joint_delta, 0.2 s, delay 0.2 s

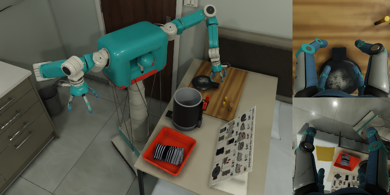R joints 54 105 -22 102 -66 115 114, 320 -494 450, 0 0 -100, 0 100 0, 126, tips 0 -73 123, 72 0 123, 0 72 123, -72 0 123. L joints 68 101 -104 122 -121 44 33, 352 506 108, 28 14 -95, 91 -34 22, 80, tips 0 47 123, 46 0 123, 0 -47 123, -46 0 123. Torso joints 496. Base. Camera 1149 -697 1239, -59 40 -70, 59 81 -3

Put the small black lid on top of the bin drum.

R500500500500499500500500i500500500r500500500 L507494478491485483519501t500500500i500500500m500499500 B500500500
